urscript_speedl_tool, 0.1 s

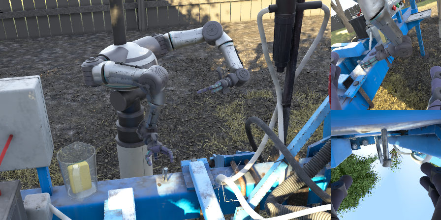R -54 757 1165, 29 17 -94, 96 -1 29, 66, tips 0 -39 96, 8 38 97, -8 38 97. L 125 619 1430, -84 7 -53, -46 42 78, 83, tips 0 50 96, 8 -49 97, -8 -49 97. Camera 1475, -2 44 90, 100 5 0

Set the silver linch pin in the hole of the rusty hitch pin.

speedl(in_tool([0.000, 0.000, 0.000, 0.00, 0.00, 0.00]), a=5) # right
rq_move(53) # right
set_thumb([0.000, 0.000, 0.000]) # right
set_index([0.000, 0.000, 0.000]) # right
set_middle([0.000, 0.000, 0.000]) # right
speedl(in_tool([0.000, 0.000, 0.000, 0.00, 0.00, 0.00]), a=5) # left
rq_move(0) # left
set_thumb([0.000, 0.000, 0.000]) # left
set_index([0.000, 0.000, 0.000]) # left
set_middle([0.000, 0.000, 0.000]) # left
